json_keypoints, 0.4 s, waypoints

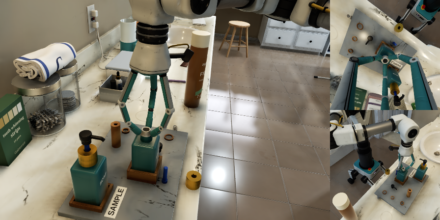R 594 -238 148, 1 3 -100, 0 100 3, 23, tips 0 -17 199, 15 9 199, -17 10 200. Base. Camera 504 241 497, 9 -85 -52, -99 -15 7
{"arm": {"points": [593.0, -241.9, 267.7, 593.9, -259.6, 147.1, 593.9, -216.4, 148.5], "thumb": [0.0, -16.6, 199.2], "index": [15.2, 9.2, 199.4], "middle": [-17.1, 10.0, 199.7]}, "base": [0.0, 0.0, 0.000]}

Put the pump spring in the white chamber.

{"arm": {"points": [593.3, -243.0, 275.2, 594.2, -262.7, 154.5, 594.2, -215.5, 156.0], "thumb": [0.0, -19.9, 199.1], "index": [16.9, 9.7, 199.3], "middle": [-17.3, 10.0, 199.7]}, "base": [0.1, 0.1, 0.000]}
